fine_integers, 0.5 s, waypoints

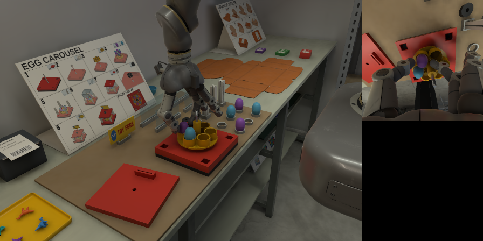R 531 -82 904, -2 -1 -100, -25 -97 1, 35, tips 0 -31 176, 30 106 172, 0 28 178, -30 108 170. Base. Camera 87 510 1314, 53 -70 -48, -81 -59 -4
53084,-8163,90385,31080,-3893,-268,3545,0,-3056,17584,3034,10609,17157,0,2819,17792,-3034,10844,16999,0,0,0

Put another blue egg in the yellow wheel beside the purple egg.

52431,-15309,94936,30554,-6564,-293,3585,0,-2974,17567,3034,12355,15820,0,2855,17792,-3034,12264,15832,-16,0,-1
